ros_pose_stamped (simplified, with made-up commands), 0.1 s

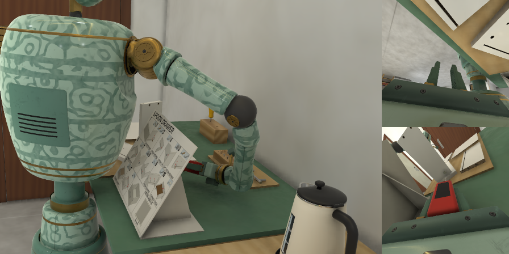R 247 -357 71, 46 87 -14, 77 -48 -43, 42. L 441 199 100, -52 14 -84, -35 -93 7, 26. Base. Camera -1149 -681 644, 93 23 -28, 26 -96 7
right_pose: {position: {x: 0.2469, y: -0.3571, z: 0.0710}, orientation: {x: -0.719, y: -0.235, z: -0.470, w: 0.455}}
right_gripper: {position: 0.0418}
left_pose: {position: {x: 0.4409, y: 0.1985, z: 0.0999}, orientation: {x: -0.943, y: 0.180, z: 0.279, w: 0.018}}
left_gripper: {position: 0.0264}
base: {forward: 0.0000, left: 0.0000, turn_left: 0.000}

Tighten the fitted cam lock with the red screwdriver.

right_pose: {position: {x: 0.2508, y: -0.3484, z: 0.0705}, orientation: {x: -0.718, y: -0.235, z: -0.471, w: 0.455}}
right_gripper: {position: 0.0319}
left_pose: {position: {x: 0.4397, y: 0.1891, z: 0.0996}, orientation: {x: -0.946, y: 0.181, z: 0.270, w: 0.018}}
